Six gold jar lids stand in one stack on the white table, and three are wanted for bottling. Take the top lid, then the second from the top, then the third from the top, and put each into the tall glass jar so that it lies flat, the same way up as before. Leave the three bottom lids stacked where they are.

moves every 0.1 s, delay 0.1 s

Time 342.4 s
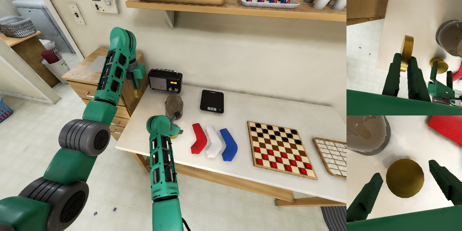C553 R497661346527584546586500449092e494593224 L446616380500600500599500484014e429585292

hold
R500501500500500500460
R500501500500500499460
R500500500500500499460
R500499500500500500500
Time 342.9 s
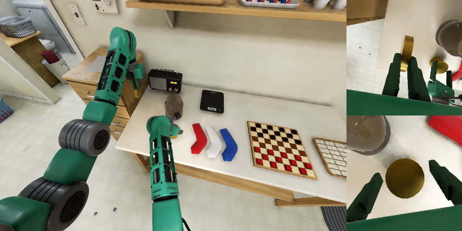C553 R497661346527584546586500449092e494593224 L446616380500600500599500484014e429585292

R500499500500500500460
R500500500500500500460
R500500500500500500460
R500500500500500500490
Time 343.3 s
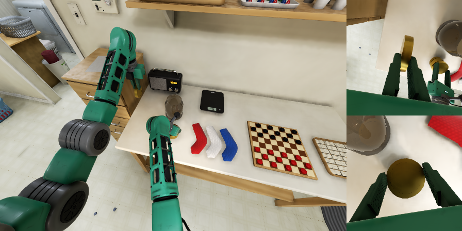C553 R497661346528584546586500449067e494593224 L446616380500600500599500484014e429585292

R500500500500500500490
R500500500500500500490
hold
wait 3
R500491500
